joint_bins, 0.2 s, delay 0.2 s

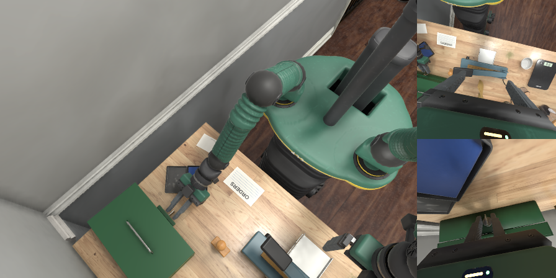R joints -9 43 -7 118 5 -36 3, 653 -190 38, 83 -4 -56, 5 100 0, 24. L joints 7 17 0 57 0 105 -7, 476 249 397, 0 0 -100, 0 100 0, 110. Torso joints 756. Base. Camera 700 28 1086, -30 -28 -91, -70 72 0

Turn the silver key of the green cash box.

128 128 128 128 128 129 128 24 128 128 128 128 128 128 128 255 128 128 128 128
